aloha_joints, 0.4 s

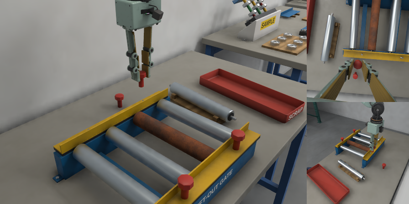R joints -24 49 77 0 55 -153, 875 378 196, -1 0 -100, 5 100 0, 33. Torso joints 151. Base. Camera 224 1004 611, 59 -62 -51, -73 -69 -1
[-0.420, 0.856, 1.337, 0.001, 0.955, -2.670, 0.19, 0.151, 0.000, 0.000, 0.000]

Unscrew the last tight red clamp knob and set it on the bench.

[-0.344, 0.928, 1.174, -0.003, 1.041, -2.059, 0.00, 0.151, 0.000, 0.000, 0.000]
